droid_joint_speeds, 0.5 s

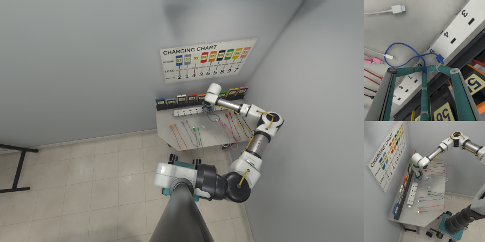R joints 84 33 -104 101 74 -76 43, 596 -118 47, 9 -6 -99, 87 48 5, 11, tips 0 -11 198, 10 7 199, -11 6 198. Torso joints 441. Base. Camera 37 4 1090, 35 7 -93, 20 -98 0

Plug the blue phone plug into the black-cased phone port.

[0.05, 0.02, 0.04, 0.04, 0.05, -0.06, 0.00, 1.00, 0.000, -0.005, 0.003, 0.007, 0.001, 0.002, -0.008, 0.005, 0.002, 0.000, 0.000, 0.000, 0.000]
